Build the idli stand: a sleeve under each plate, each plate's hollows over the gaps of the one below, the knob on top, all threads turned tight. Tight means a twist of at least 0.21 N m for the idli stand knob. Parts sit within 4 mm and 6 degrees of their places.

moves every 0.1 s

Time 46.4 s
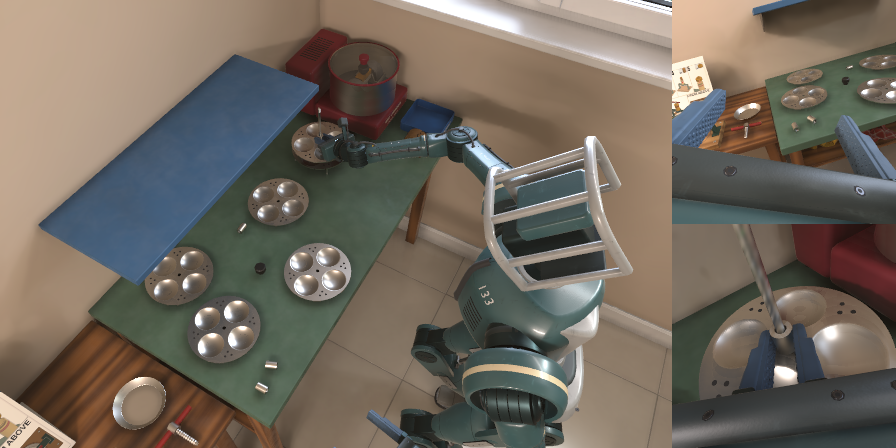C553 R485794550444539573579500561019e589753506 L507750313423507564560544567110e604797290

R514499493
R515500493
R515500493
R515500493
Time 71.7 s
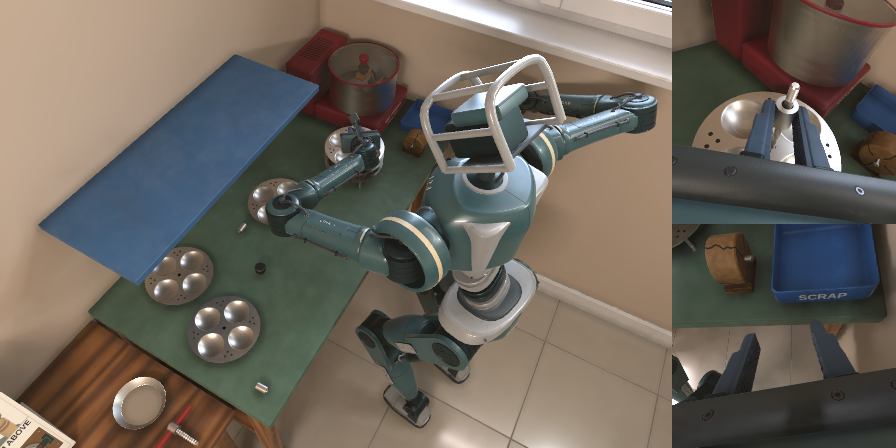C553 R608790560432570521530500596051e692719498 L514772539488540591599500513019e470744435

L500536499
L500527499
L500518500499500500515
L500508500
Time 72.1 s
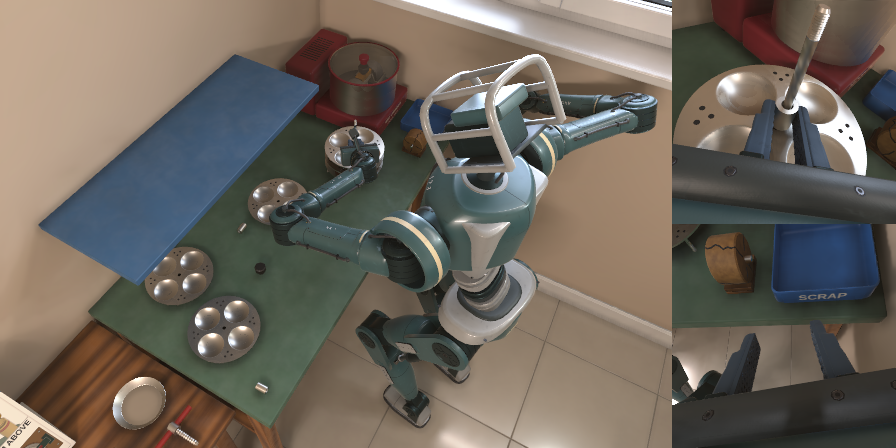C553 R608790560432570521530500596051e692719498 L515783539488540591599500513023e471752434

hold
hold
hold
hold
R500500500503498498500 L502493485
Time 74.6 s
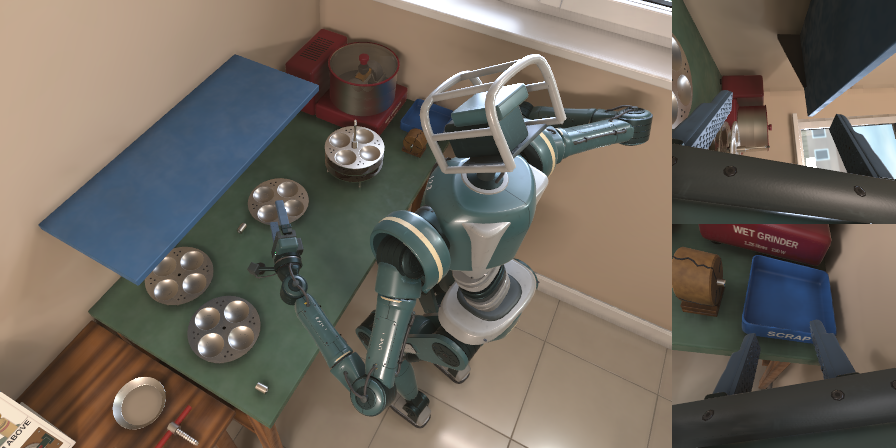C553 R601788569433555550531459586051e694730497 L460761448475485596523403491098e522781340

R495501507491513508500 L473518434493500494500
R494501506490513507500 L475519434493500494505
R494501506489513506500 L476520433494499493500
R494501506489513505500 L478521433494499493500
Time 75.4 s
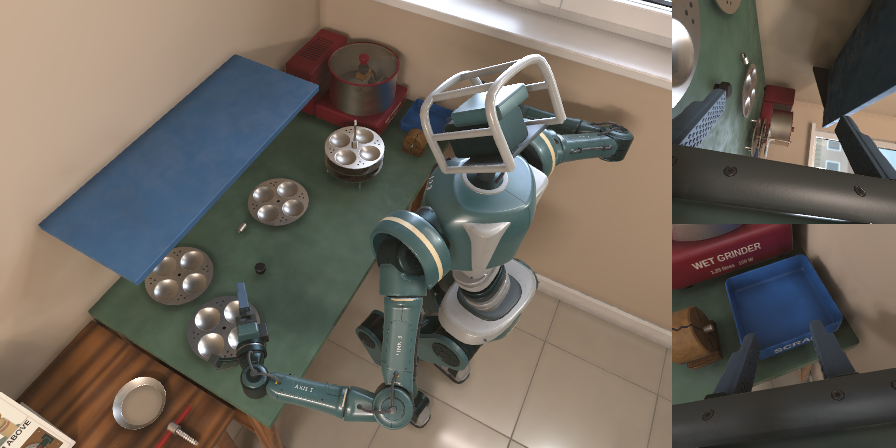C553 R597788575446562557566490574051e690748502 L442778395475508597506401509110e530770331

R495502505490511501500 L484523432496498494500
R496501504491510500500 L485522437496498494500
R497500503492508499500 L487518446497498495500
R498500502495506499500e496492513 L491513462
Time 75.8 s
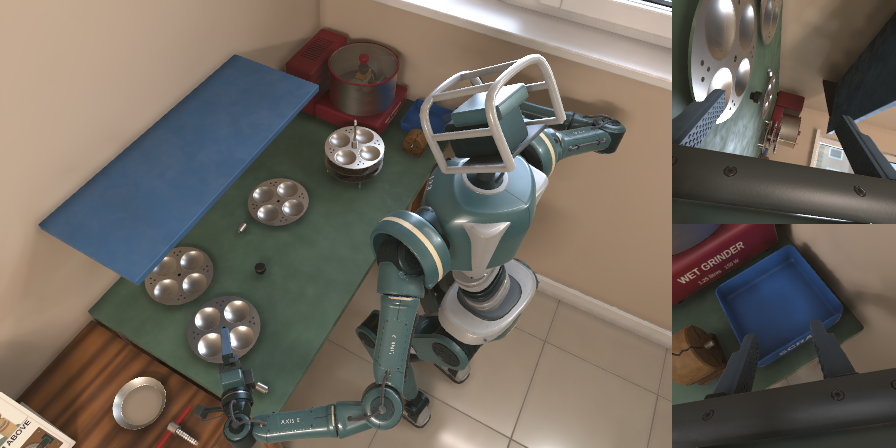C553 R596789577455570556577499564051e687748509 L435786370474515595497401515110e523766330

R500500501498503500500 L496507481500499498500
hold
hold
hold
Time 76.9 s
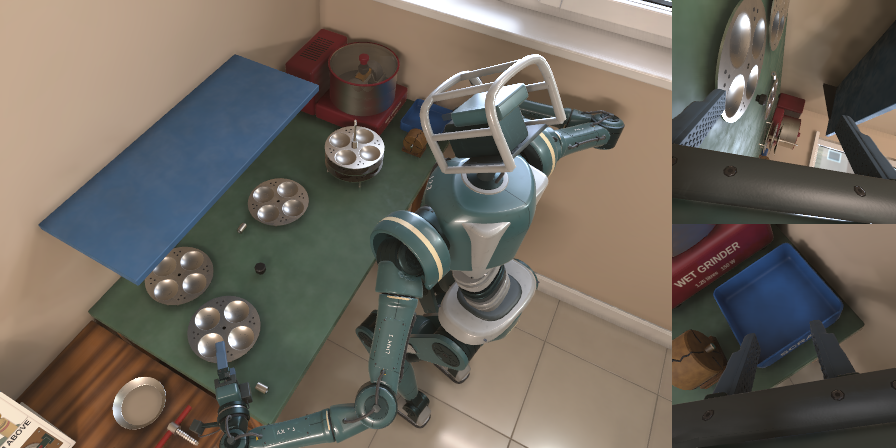C553 R595789577456570556578500562051e687746511 L434788365473516595495401515110e521766330

L498509505500501501500
L496516510
L496518510
L497515507
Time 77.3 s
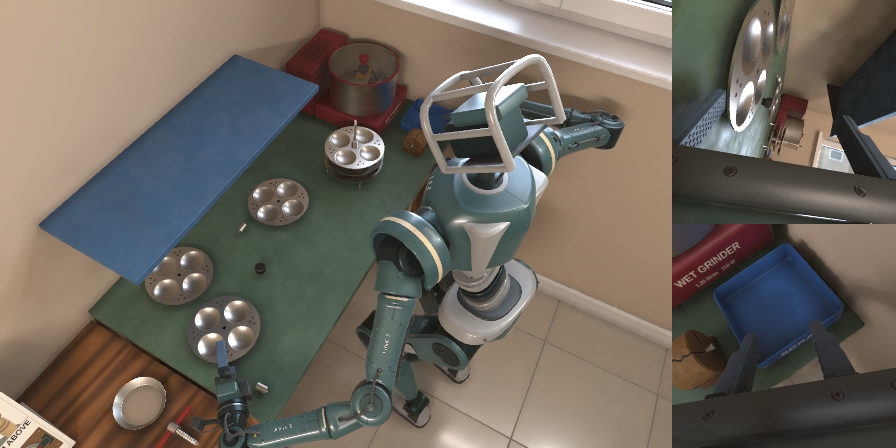C553 R595789577456570556578500562051e687746511 L433793368474515595496401515110e519768331

L498509505
L498503507
L495502520
L492502531
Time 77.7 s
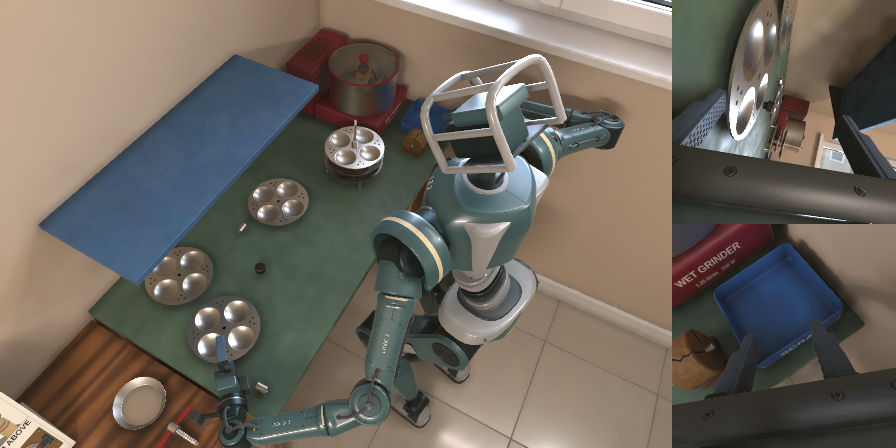C553 R595789577456570556578500562051e687746511 L431795374474515595497401515109e518769332

L493502527
L496502515500500500500
L498502506500500500460
L499502502500500500460
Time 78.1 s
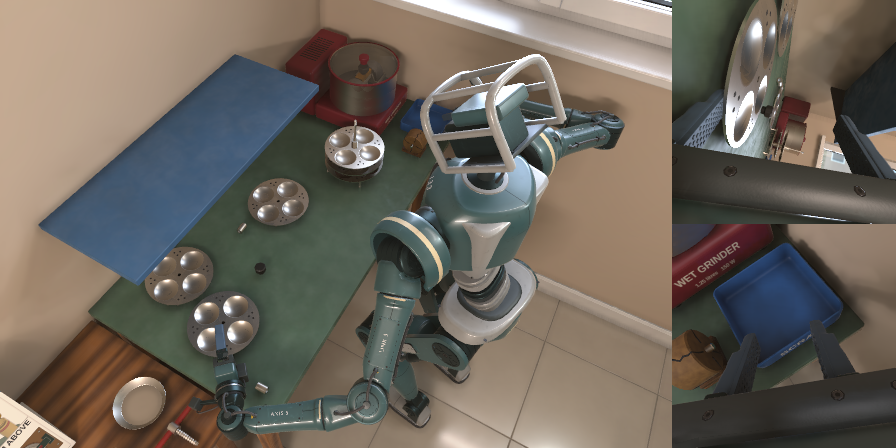C553 R595789577456570556578500562051e687746511 L430795379474516595497401516106e517770333

L500500501500500500460
R500500500 L500499500500500500460
L500499500500500500460
L500500500500500500460
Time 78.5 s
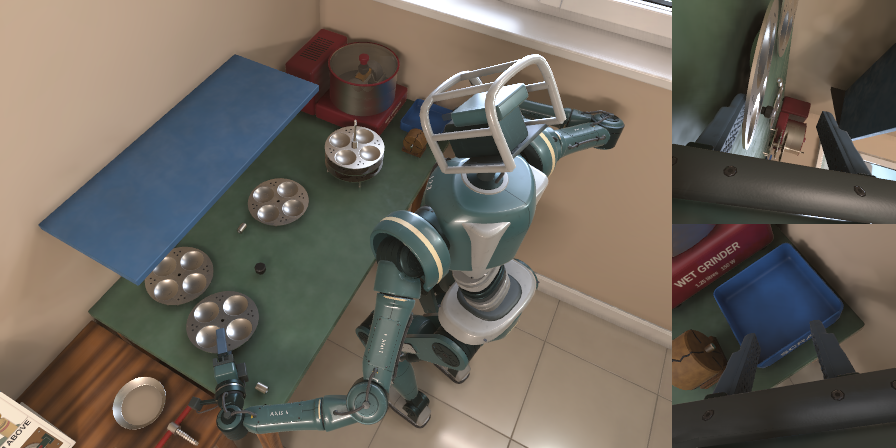C553 R595789577456570556578500562051e687746511 L430796379474516595496401516070e517770333

L500500500500500500460
L500500500500500500460
L500500500500500500460
L500499500500500500460
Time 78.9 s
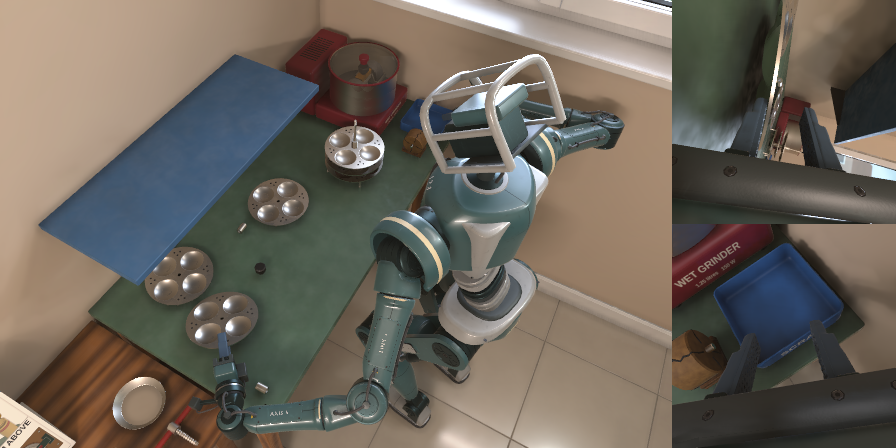C553 R595789577456570556578500562051e687746511 L430796379474516595496401516029e517770333

L500499500500500500466
hold
hold
hold
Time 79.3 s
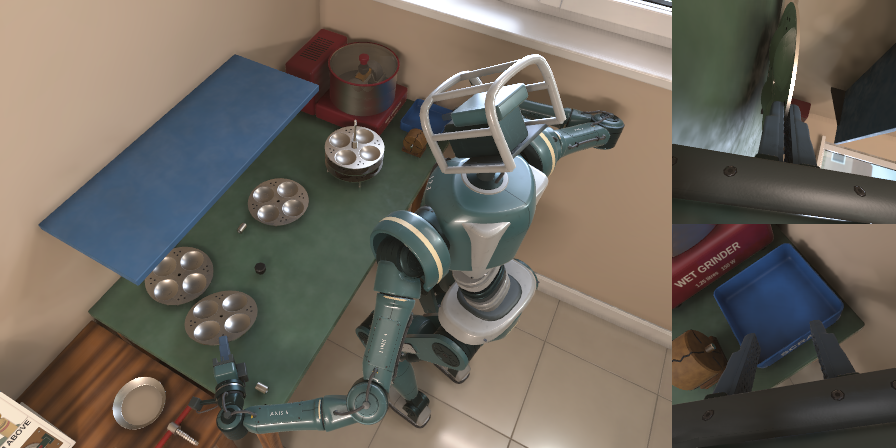C553 R595789577456570556578500562051e687746511 L430796379474516595496401516003e517770333

L500500500
hold
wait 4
L501499500
hold
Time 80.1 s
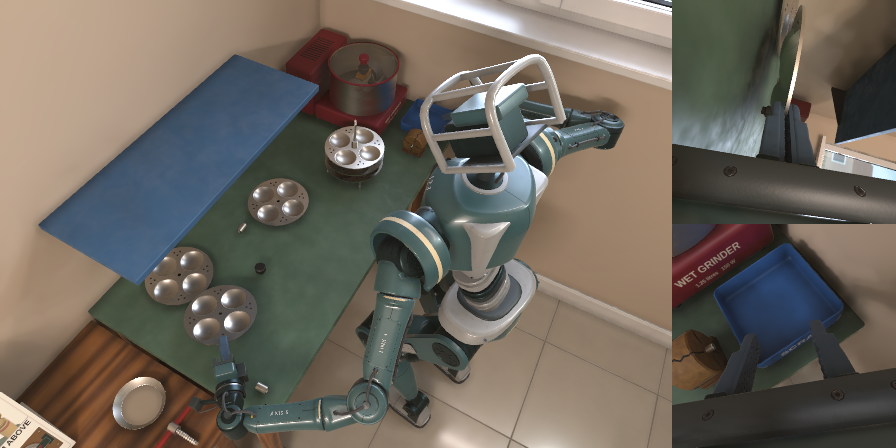C553 R595789577456570556578500562051e687746511 L430796379474516595496401516003e517770333

L500499500
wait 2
L500484501501501500500
L502470504
L509469522503505501500
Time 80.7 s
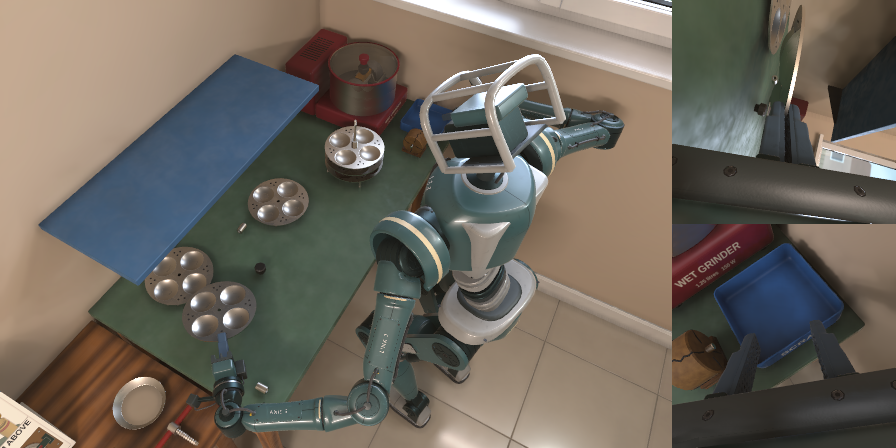C553 R595789577456570556578500562051e687746511 L430791380475516596496401516003e518768332

L517478541505510502500
L521483553505511502500
L522484556504510501500
L523484557504509501500
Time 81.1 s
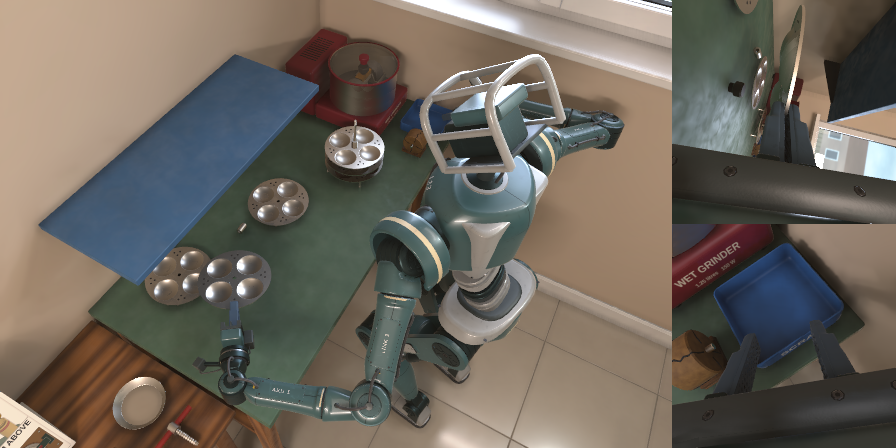C553 R595789577456570556578500562051e687746511 L438781400488510599500401510003e519769332

L524484558503509501500
L524485557503509501500e490500503
L525484557503509500500
L525484557503509500500
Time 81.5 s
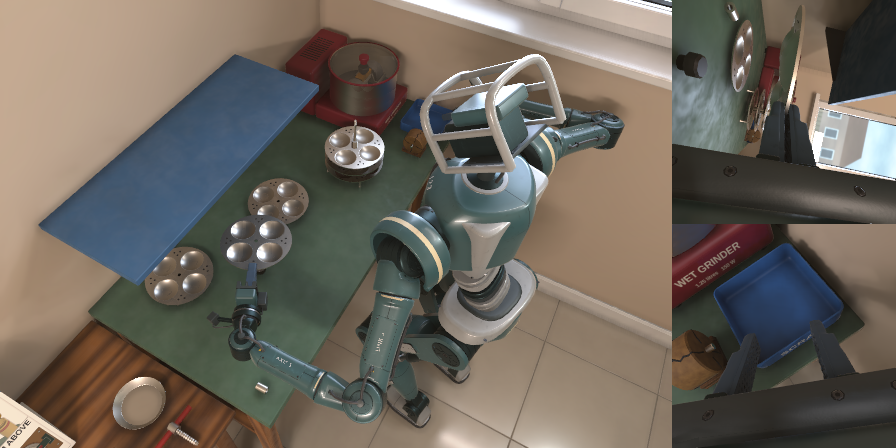C553 R595789577456570556578500562051e687746511 L448775424501506600502400506003e515770334

L525483556502508501500
L525482555502508501500
L525481555502509500500
L525481554502509500500
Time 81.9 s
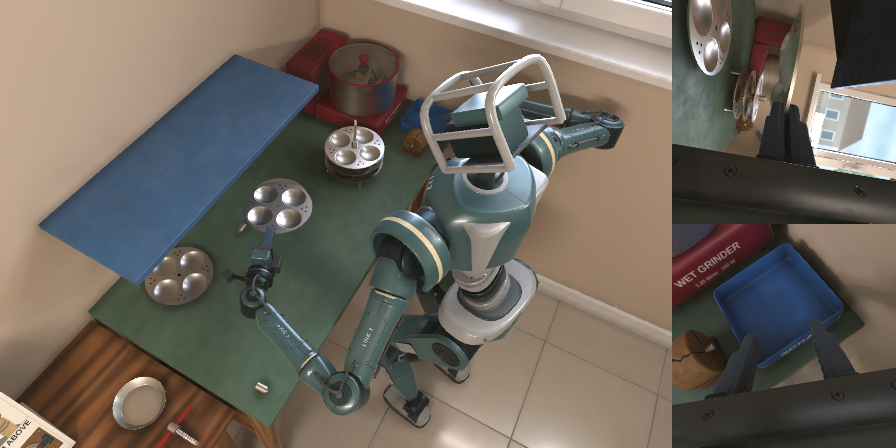C553 R595789577456570556578500562051e687746511 L459768447514504599503400503003e504768338

L526480554502509500500
L526480552501509500500
L526480549501508500500
L525481547501508499500e466498532
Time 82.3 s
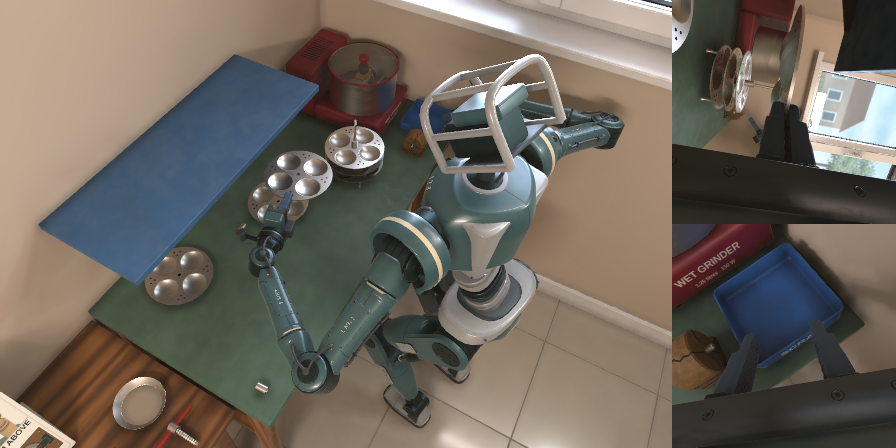C553 R595789577456570556578500562051e687746511 L471759468526502596503400501003e488764347

L526481547501509499500e472512541
L528481548501509499500e475516547
L530481550501509499500e476513552
L532483552501509499500e478510556
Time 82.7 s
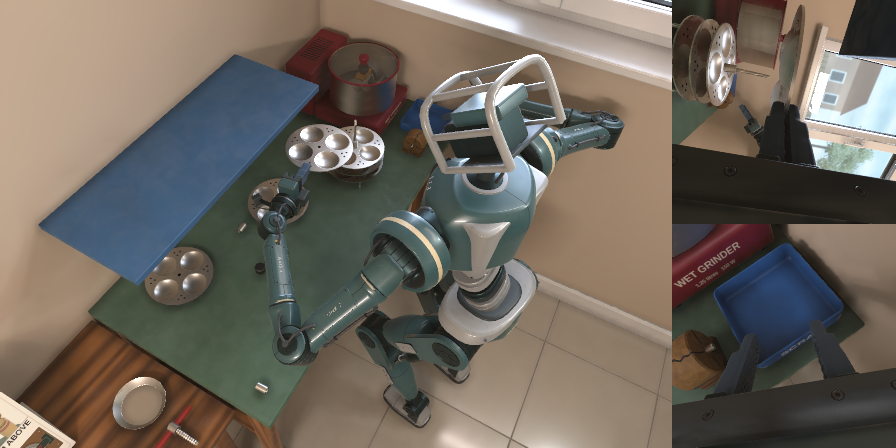C553 R595789577456570556578500562051e686746511 L481753485537501593502400500003e477769365

L533488552500509499500e482509559
L534495553500508499500e488510560
L533502553500507499500e495511560
L529508550500505499500e501510554
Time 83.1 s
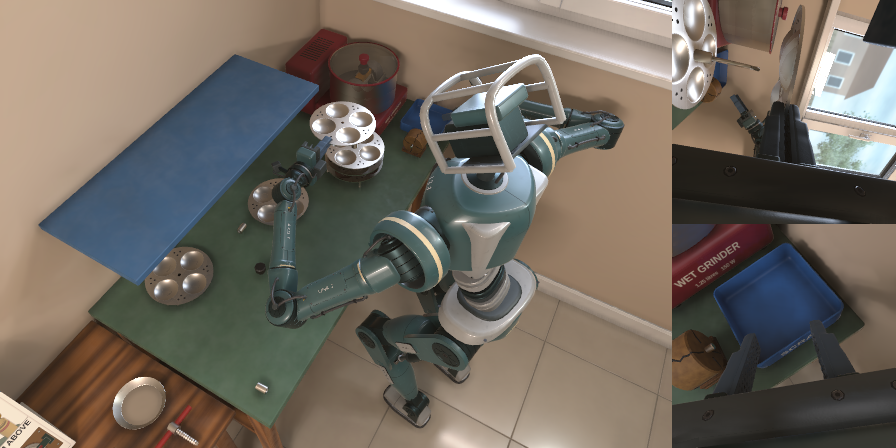C553 R595789577456570556578500562051e687746511 L497749509550500587501400500003e471772390

L524511543500504499500e505509546
L516510530e505507531
L506505514e503504514
Le501501503
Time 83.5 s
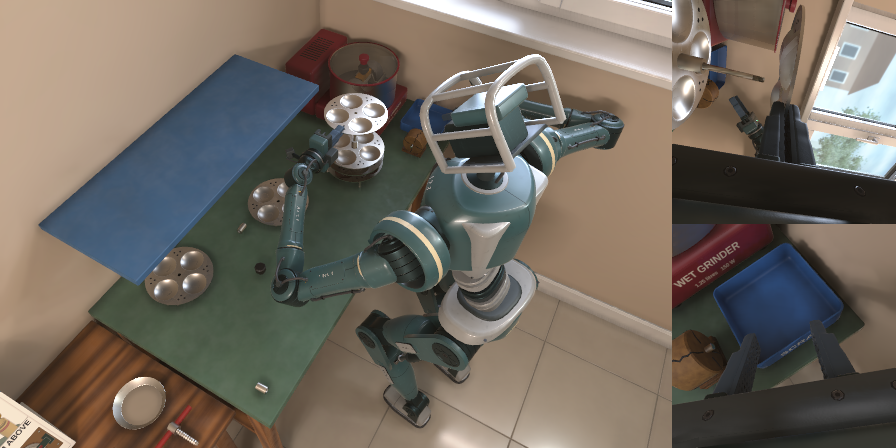C553 R595789577456570556578500562051e687746511 L504753522553500585500400500003e473775403

L499499500
hold
L500504500501500500500
L499509499502501500500
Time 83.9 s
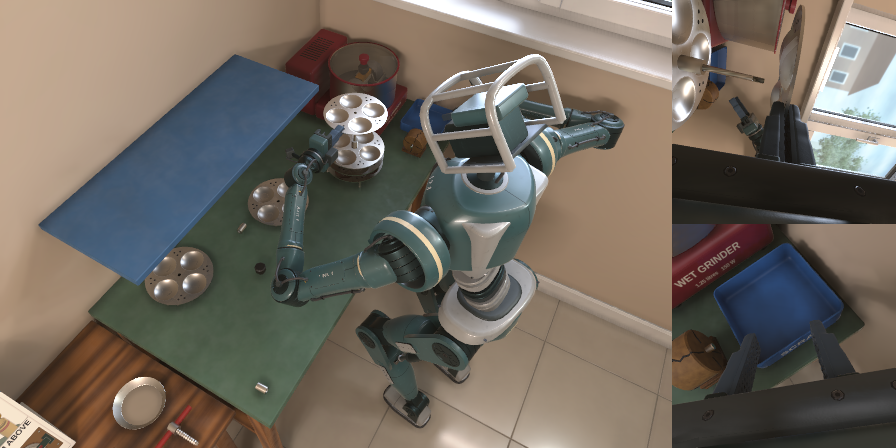C553 R595789577456570556578500562051e687746511 L504753522553500585500400500003e473775403

L499512498
L500511499
L501509500
L500508500
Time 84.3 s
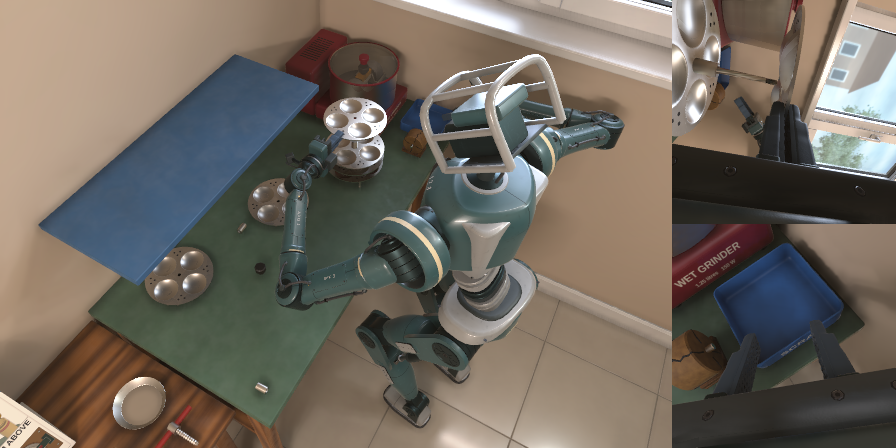C553 R595789577456570556578500562051e687746511 L504758521553499585500400499003e475779402

L499507500
L500507500
L500505500
hold
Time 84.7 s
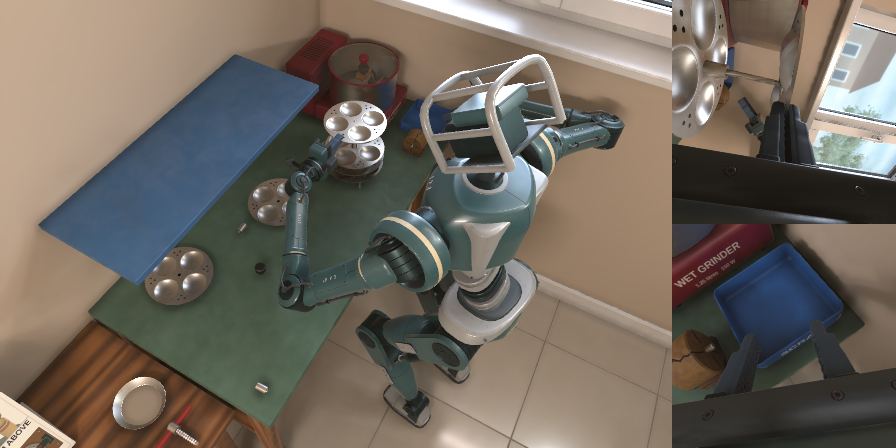C553 R595789577456570556578500562051e687746511 L504760521553499584500400499003e477780402

hold
L500514500
L500529500
L501538499
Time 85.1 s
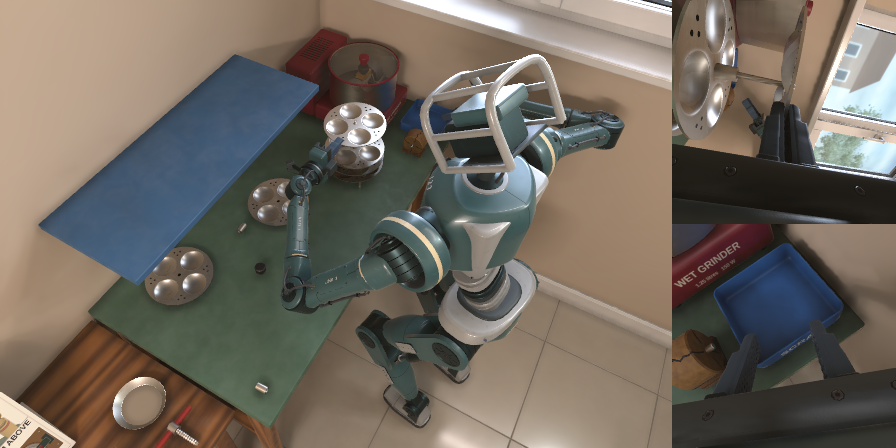C553 R595789577456570556578500562051e687746511 L504765521554498584500400497003e479783402

L501540499
L500528500
L501519500500500500517
L500509500
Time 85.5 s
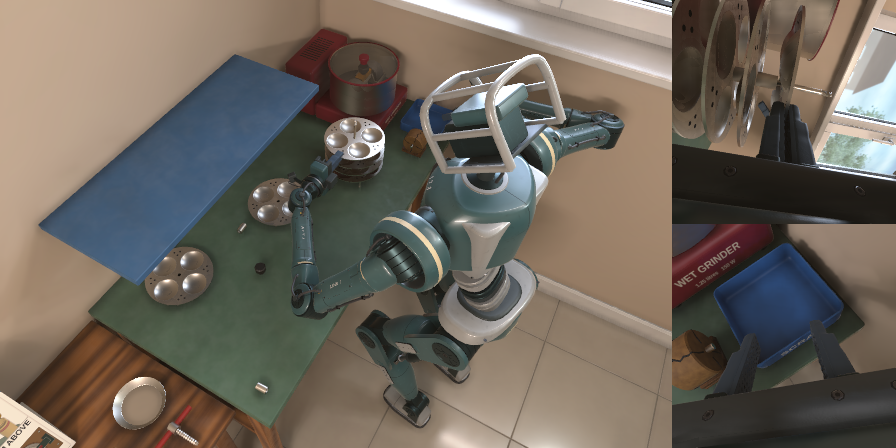C553 R595789577456570556578500562051e687746511 L504778521553499585500400499004e484788401

hold
L500500500
hold
hold
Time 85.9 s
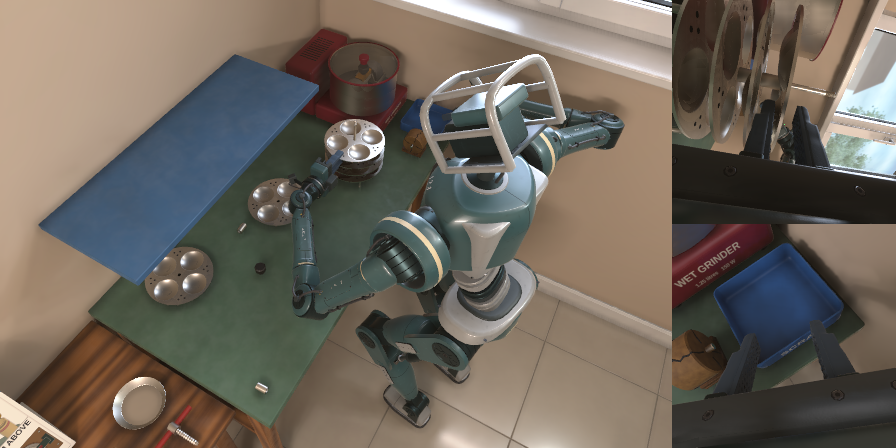C553 R595789577456570556578500562051e687746511 L504779521553499585500400499020e485789401

hold
R500500500500500501500 L492500487
R500499500500500502500 L482501473498499499503
R500499500501500503500 L471503462489495492500
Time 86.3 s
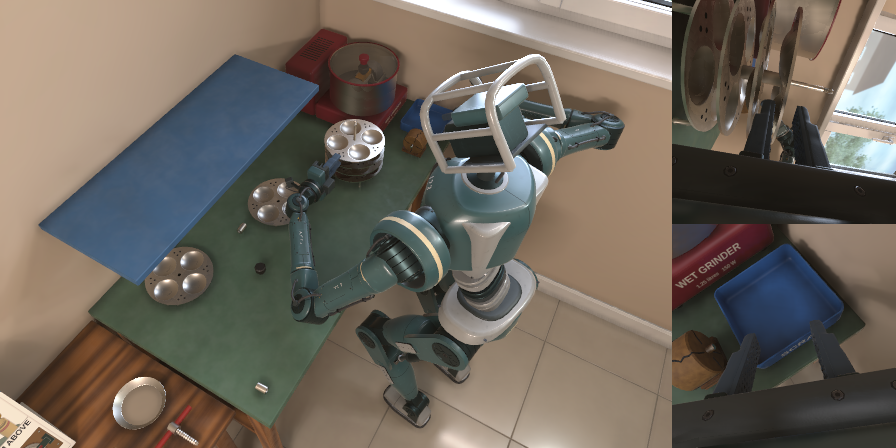C553 R595789577455570556578501562051e687746511 L500779516553500585500400500022e484788395

R499499500502500504500 L464506459479491485506
R499499500502500504500 L456509459472488481500
R499498500502500504500 L450512461468486480506
R500498499502500504500 L445515464466485481500
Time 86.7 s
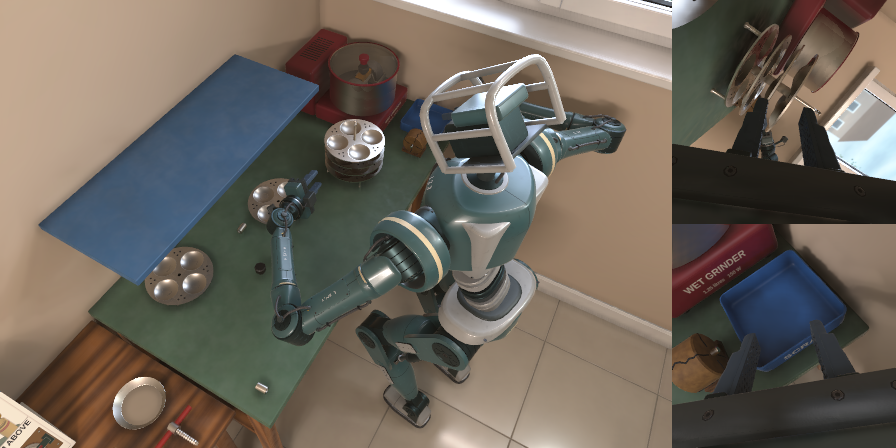C553 R595788577452566557578503562051e688748508 L486782501543517589478407528032e474772376

R501499498501500504500 L442516467466484483506
R501500498500500500500 L440517469466483484500
R500501499499500497500 L440517470465483485504
R500502500498500496500 L439516470465481486500
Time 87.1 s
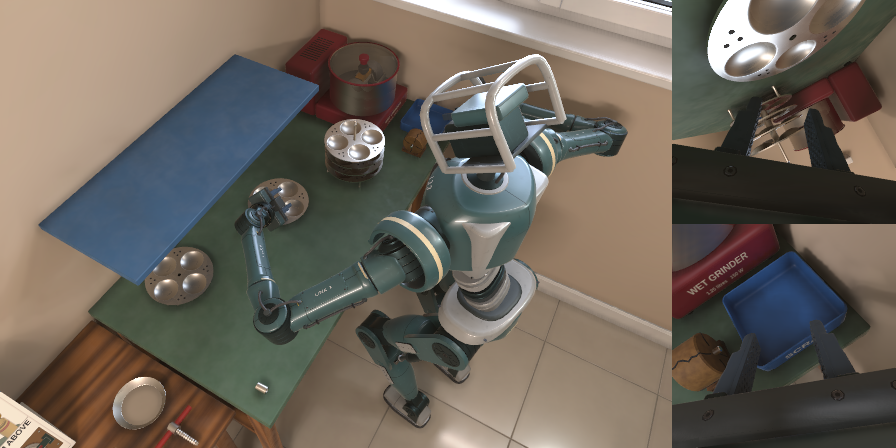C553 R595788576450565558578505562051e688748507 L462789488530550581448438558044e467755372

R500502501498500496500 L441514471465480488500
R500502501498500496500 L446511472466478489500
R500502501498500496500 L451509475467478490500
R500501501499500497500 L461506480471479492500
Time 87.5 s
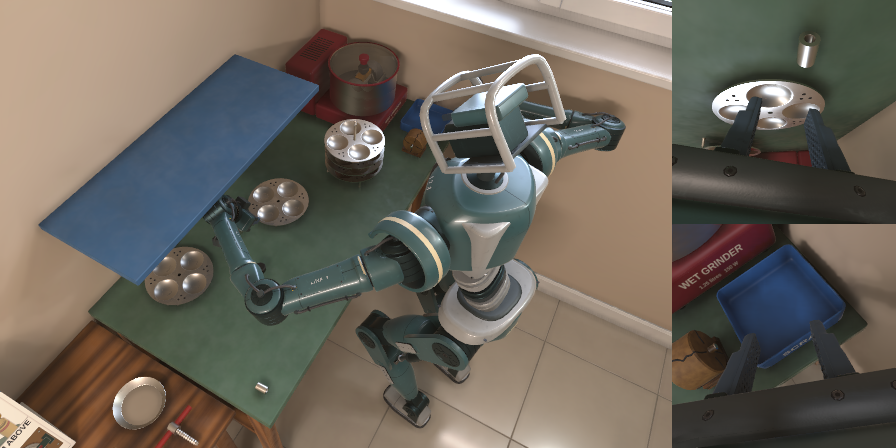C553 R595789577454569556578501562051e687746510 L435795474520583552419484557044e462748381

R500500501499500498500 L473503486477482494500
L486502493487489497500
R500500501500500499500
hold
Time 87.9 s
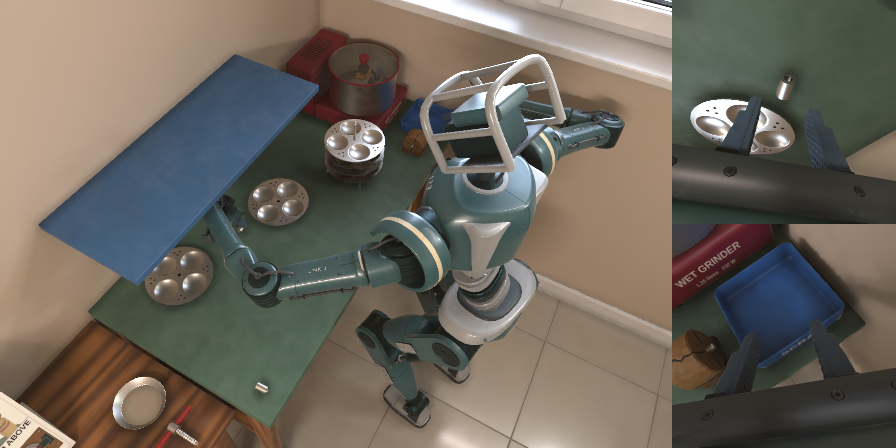C553 R595789577456571555578500562051e687745511 L427796470518592536410500544044e461746389

R500500500
hold
hold
L500500501
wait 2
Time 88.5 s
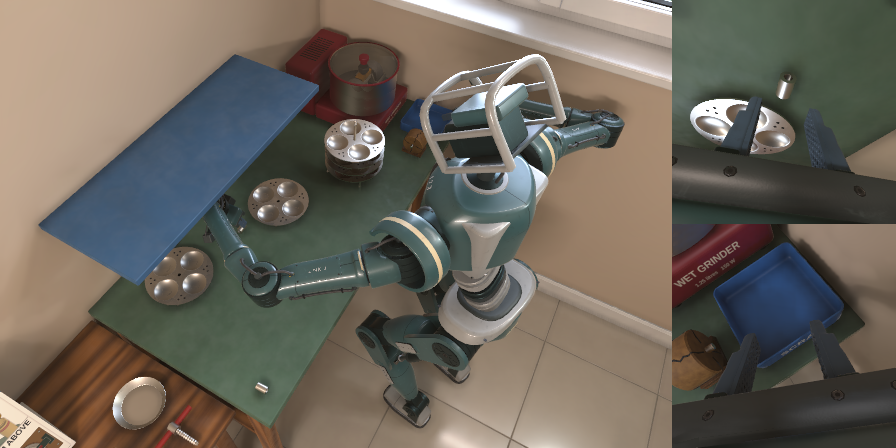C553 R595789577456571555578500562051e686745512 L427796471518591536410500544044e461746389

hold
L501511504500501499494
L503522507
L504527508500501500500
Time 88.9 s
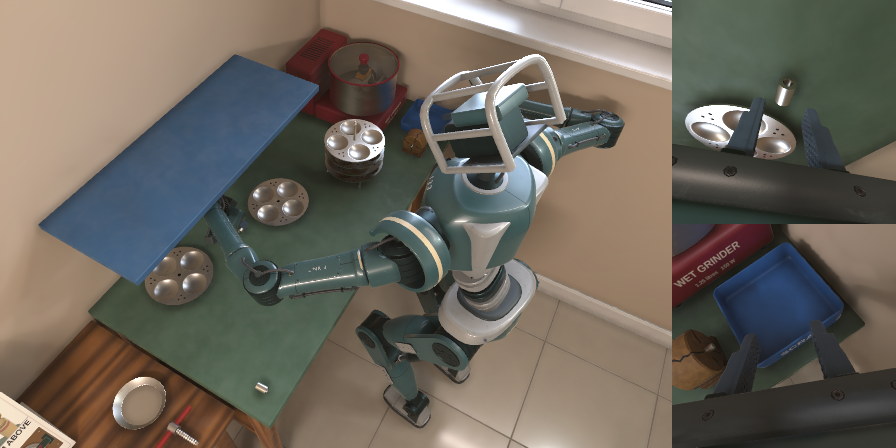C553 R595789577456571555578500562051e686745512 L428801472519591536411501545038e461748391

L503524506
L503520505
L502516503
L501509502
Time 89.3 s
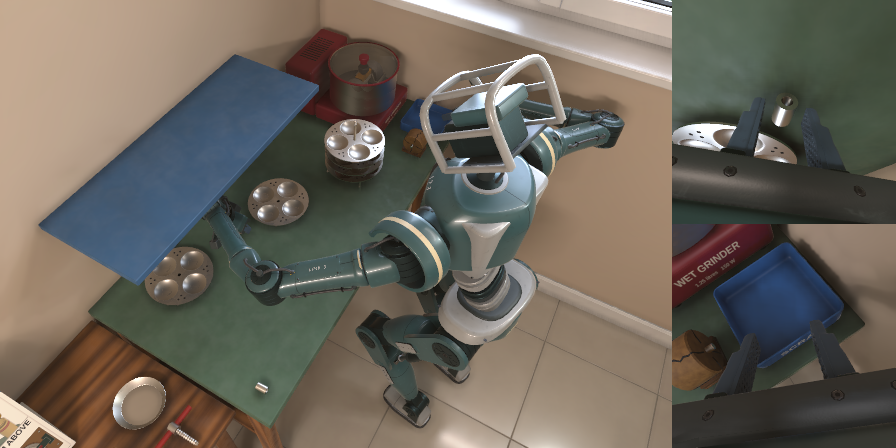C553 R595789577456571555578500562051e686745512 L429809474518591536411500545038e462751393

L500505501
hold
hold
L500499499500500500477
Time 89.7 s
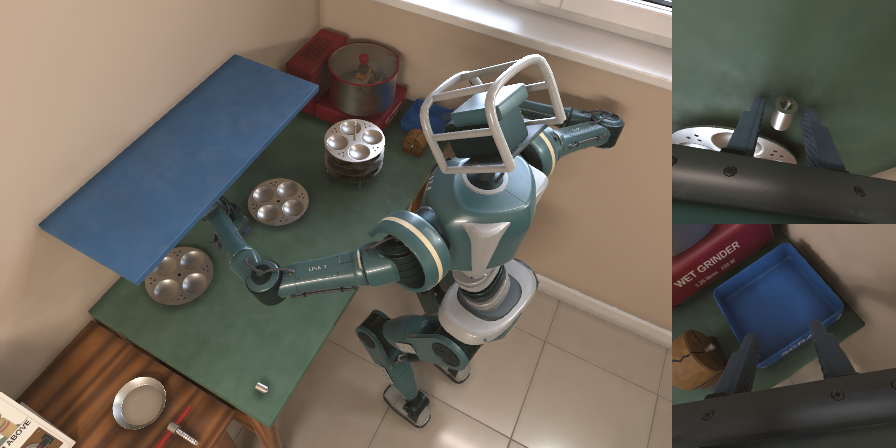C553 R595789577456571555578500562051e686745512 L429810475518591536411500545038e462752393

hold
L500500500
hold
L500500500500500500492
hold
hold
hold
L500500500500500500504
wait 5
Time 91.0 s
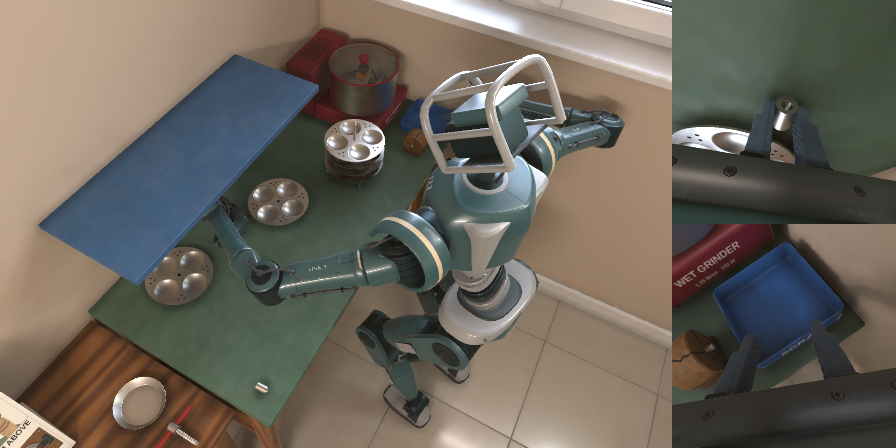C553 R595789577456571555578500562051e686745512 L429810474518591536411500545019e462752393

L500485500500501500500
L500472500502504502500
L504471503509513507500
L510481506517524512500
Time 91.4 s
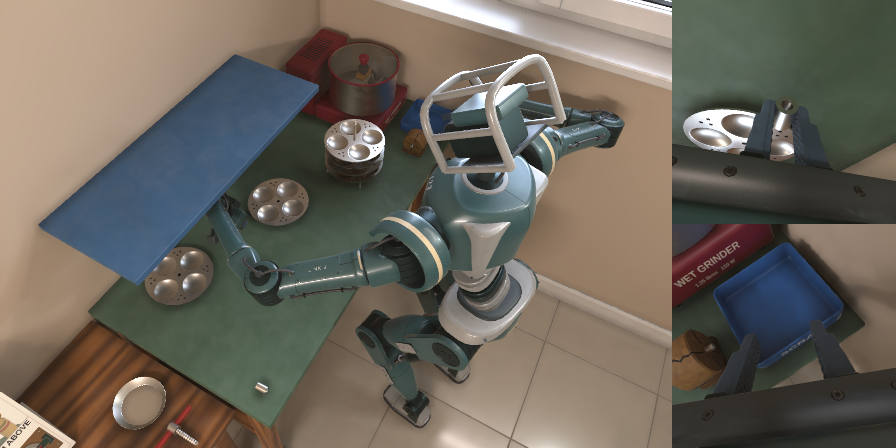C553 R595789577456571555578500562051e686745512 L430801475517590539415494552019e461749390

L518486510521529516500
L524484514523529519500
L532482517523528520500
L536481518524527521500
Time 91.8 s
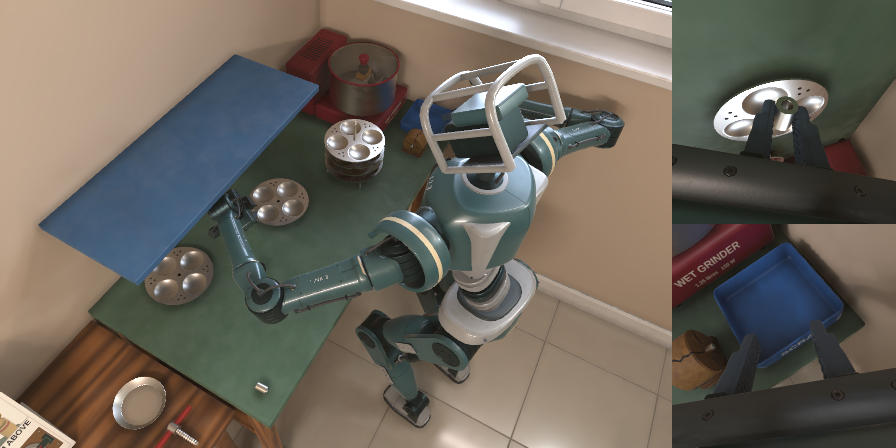C553 R595789577456571555578500562051e686745512 L439795480516579559449455573019e463750380

L540480520524525522500
L543478522524524523500
L546475524525523524500
L546473524525521525500
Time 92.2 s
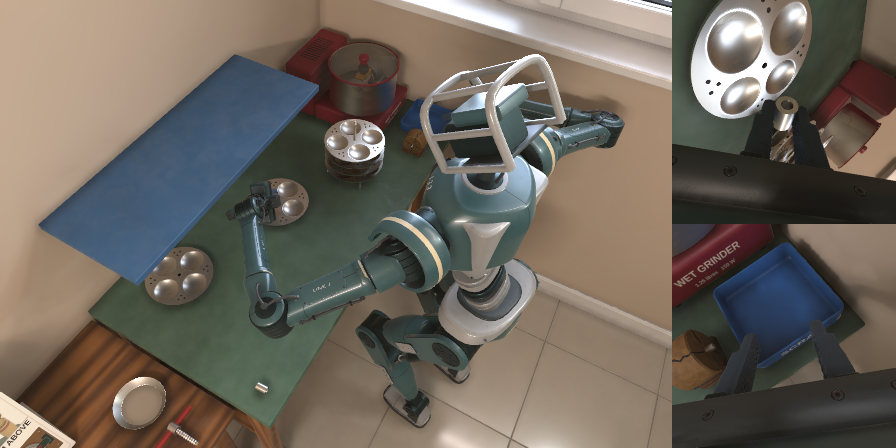C553 R595789577456571555578500562051e686745512 L457785489517560578494421562019e466753373

L548471526525519527500
L548469528524518529500
L548468530522517530500
L546466531521515532500
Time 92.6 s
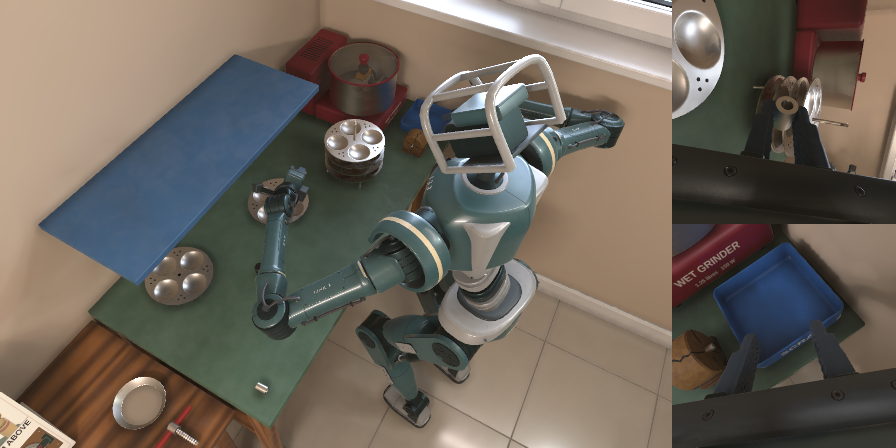C553 R595789577456571555578500562051e686745512 L477773500519538590542414528019e467757375

L545465534519513534500
L543466536516511535500
L541468541512510537500
L539471545508510539500
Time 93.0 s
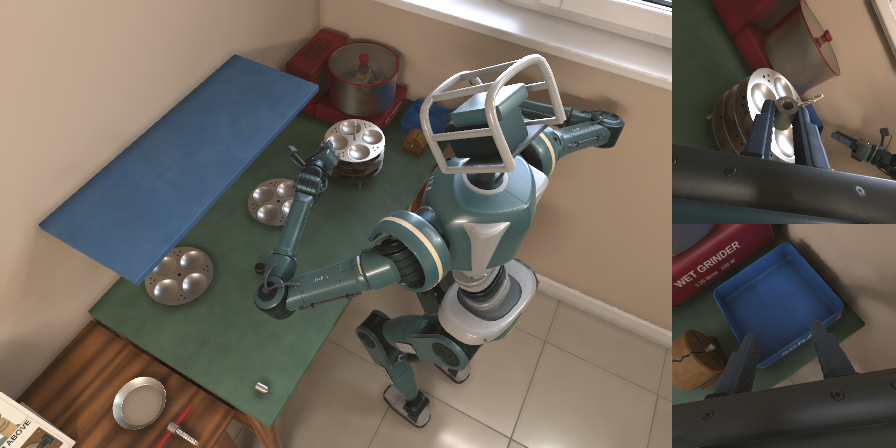C553 R595789577456571555578500562051e686745512 L494760513520526594578437501019e466762392

L536477551502509539500e499488573
L533485553497507536500e503477576
L528493548494505530500e507473567
L521500538494504522500e510476552
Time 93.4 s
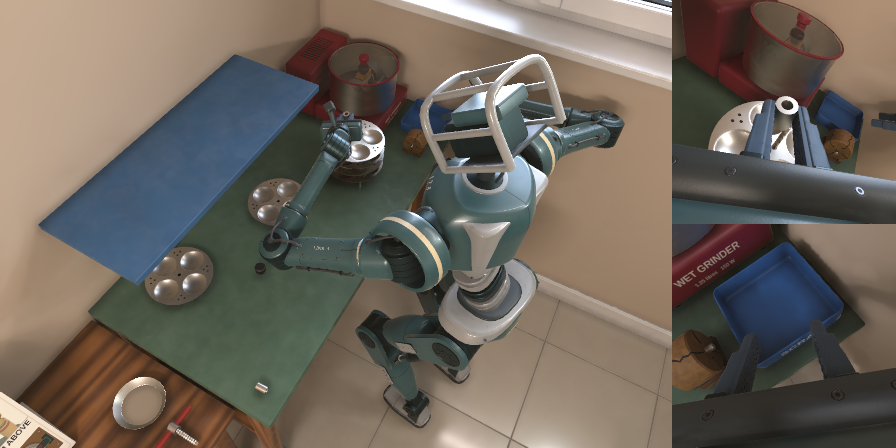C553 R595789577456571555578500562051e686745512 L510752536515536592599490488019e467755422

L511502522496502512500
L503502508
hold
hold
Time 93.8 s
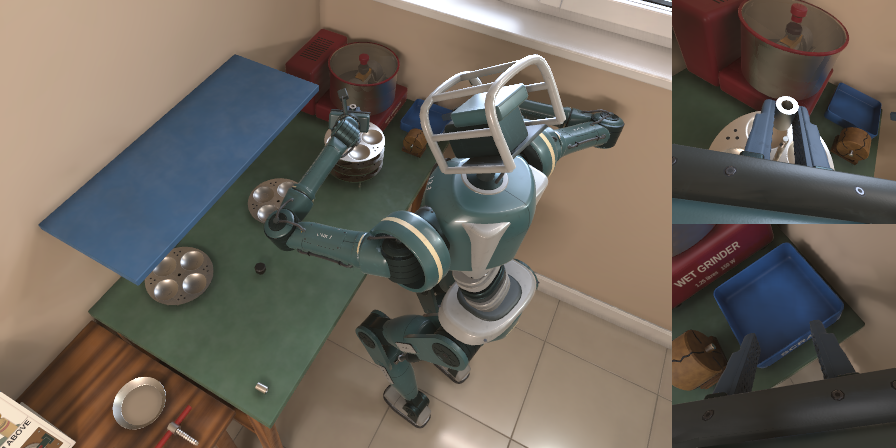C553 R595789577456571555578500562051e686746512 L513752542512540591599501487019e469751430

hold
hold
L503502495
L507505492
L506507493
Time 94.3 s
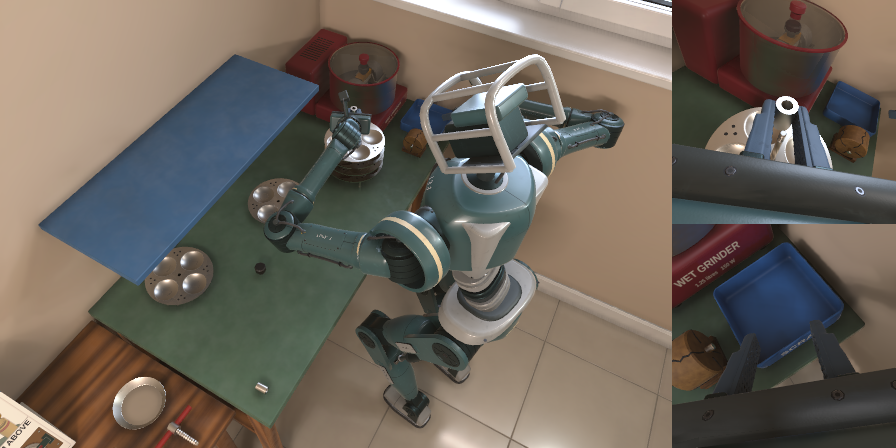C553 R595789577456571555578500562051e686746512 L514753540512540591599500487019e469753429

L503508497500500501500
L501508500
L500508500
L500507500
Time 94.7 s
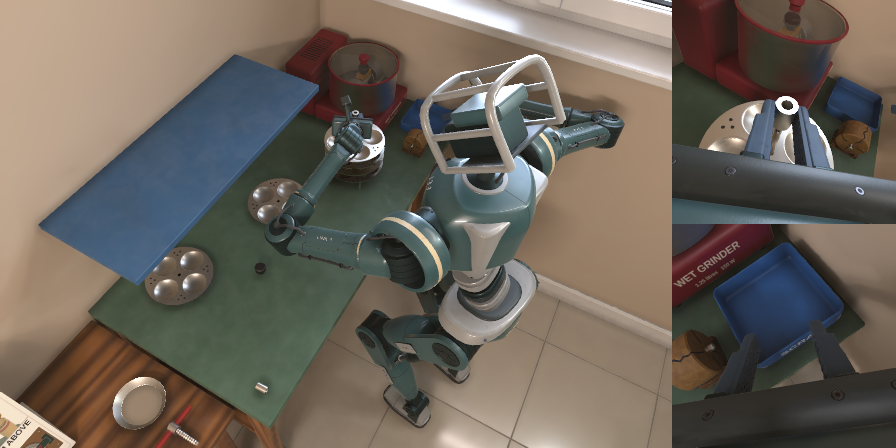C553 R595789577456571555578500562051e686746512 L515756539512540591599501487019e469755428

L500506500
L500504500
hold
hold
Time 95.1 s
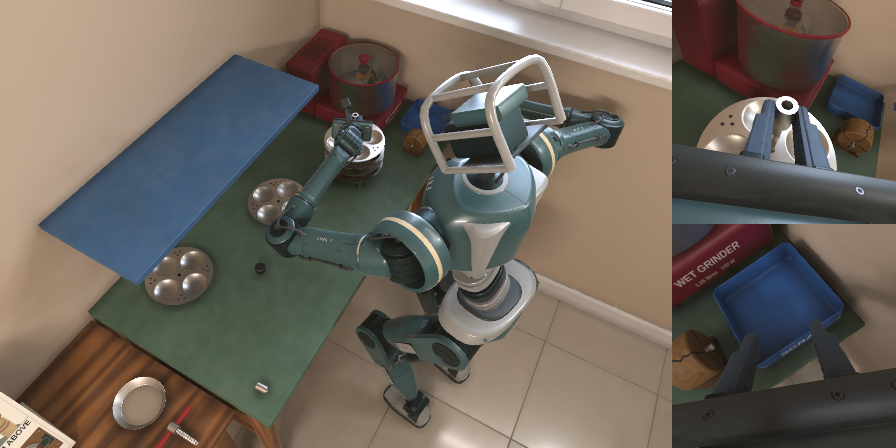C553 R595789577456571555578500562051e686746512 L515758539512540591599501487019e470756428

hold
L500514500
L500528500
L500538500e505519492
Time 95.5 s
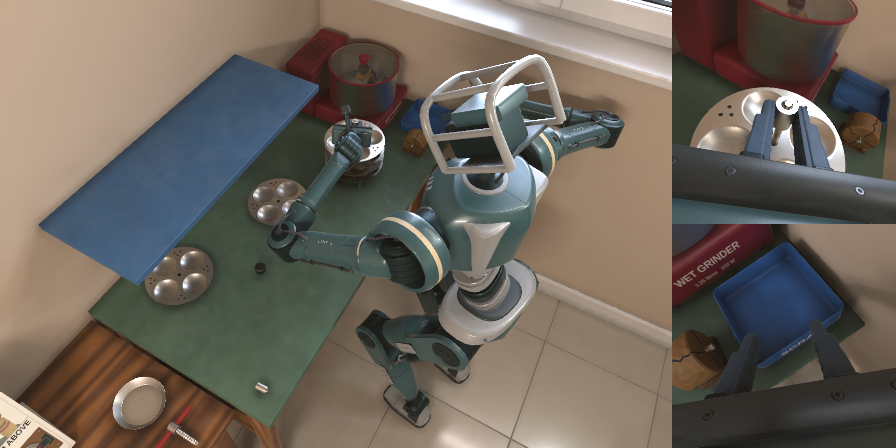C553 R595789577456571555578500562051e686746512 L515766539512540591599501487019e470759427

L500536500
L500529499
L500518500499500500515
L500508500
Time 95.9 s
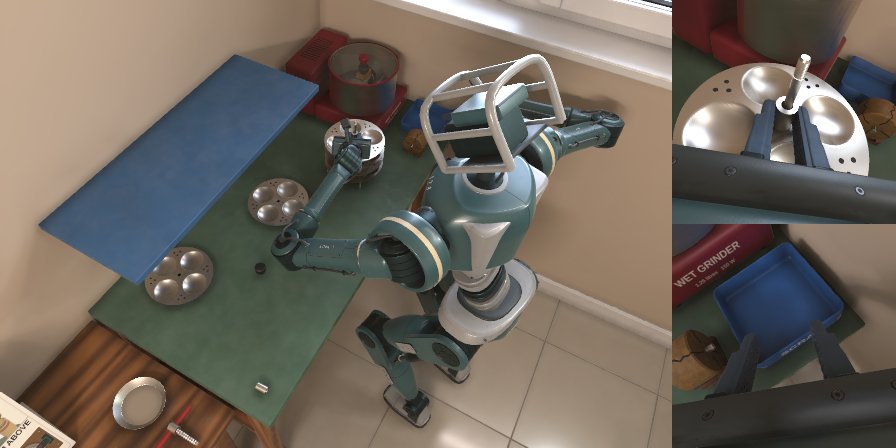C553 R595789577456571555578500562051e686745512 L515776539512541591599501487023e472765425

L500502500500500500500
hold
L500500500
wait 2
L498494486
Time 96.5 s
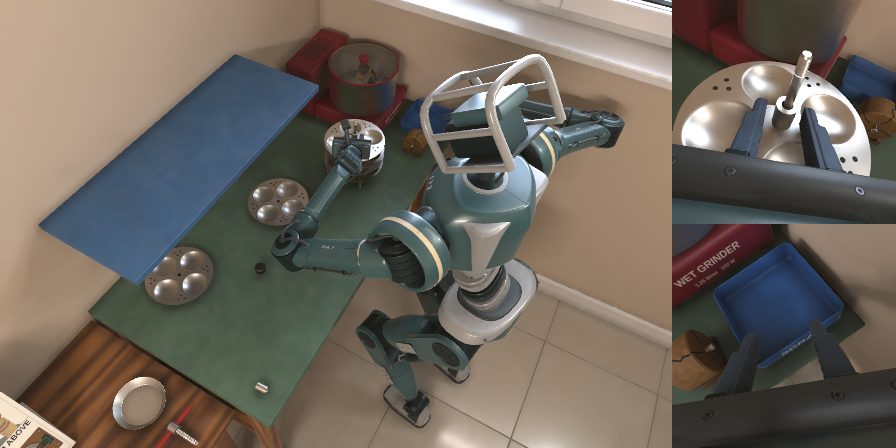C553 R595789577456571555578500562051e686745512 L515776539512541591599501487034e473766424

R500500500500500501500 L495487472
R500499500501500501500 L487483459499498501500
R500500500501500501500 L480483453497496501512e482484460
R500500500501500502500 L470485449496494501500e482479451
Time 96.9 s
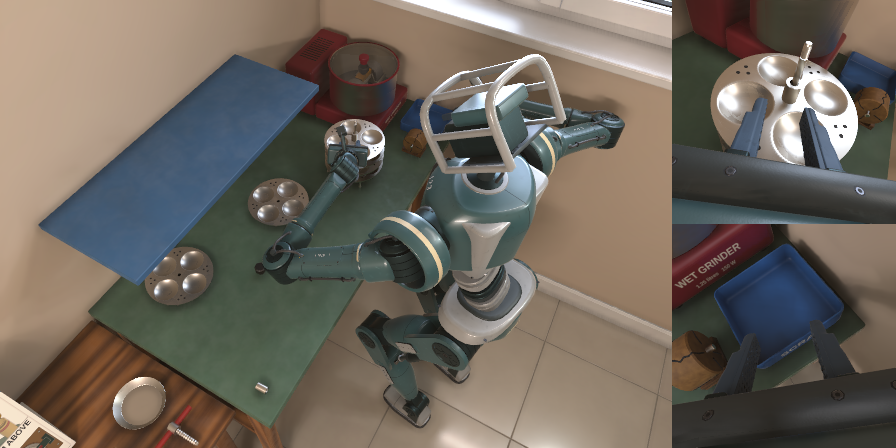C553 R595789577455570556578500562051e687746511 L510770524509542590599502489035e467762412

L462487449497493501520e486477445
R501499499501500501500 L457490449497492501500e491476440
R501500499501500501500 L456492450498492501511e497475437
R501499500501500502500 L455493450499491500500
